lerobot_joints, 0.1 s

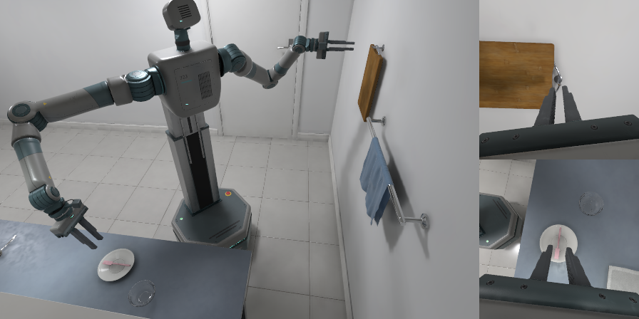R joints 84 99 -112 96 -73 49 -59, 388 -649 172, 24 25 -94, 71 -70 0, 30. L joints -27 46 73 133 32 -60 130, 377 760 593, 78 62 0, -13 16 98, 16. Torso joints 830. Camera 1262 -504 1070, -66 41 -63, 57 82 -6
{"right_j1.pos": 83.9, "right_j2.pos": 99.1, "right_j3.pos": -112.4, "right_j4.pos": 96.3, "right_j5.pos": -72.7, "right_j6.pos": 49.4, "right_j7.pos": -58.8, "right_grip.pos": 24, "left_j1.pos": -27.4, "left_j2.pos": 46.5, "left_j3.pos": 72.7, "left_j4.pos": 132.9, "left_j5.pos": 31.6, "left_j6.pos": -60.2, "left_j7.pos": 130.3, "left_grip.pos": 13, "t1.pos": 829.9}

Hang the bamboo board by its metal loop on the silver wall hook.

{"right_j1.pos": 83.9, "right_j2.pos": 99.1, "right_j3.pos": -112.5, "right_j4.pos": 96.3, "right_j5.pos": -72.7, "right_j6.pos": 49.4, "right_j7.pos": -58.8, "right_grip.pos": 24, "left_j1.pos": -28.5, "left_j2.pos": 44.2, "left_j3.pos": 75.6, "left_j4.pos": 137.5, "left_j5.pos": 33.2, "left_j6.pos": -62.8, "left_j7.pos": 130.3, "left_grip.pos": 13, "t1.pos": 830.0}
